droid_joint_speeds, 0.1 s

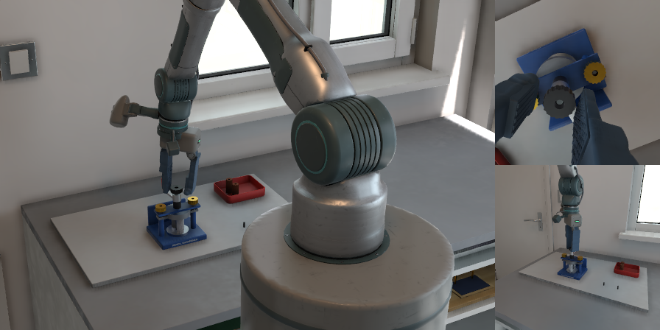R joints -4 52 97 7 27 37, 619 52 142, 6 6 -100, 64 77 8, 36. Torso joints 370. Base. Camera -915 680 977, 80 -43 -43, -47 -88 1

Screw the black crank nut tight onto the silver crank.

[0.00, 0.03, -0.09, 0.03, 0.31, -2.18, 0.60, 0.000, 0.000, 0.000, 0.00]
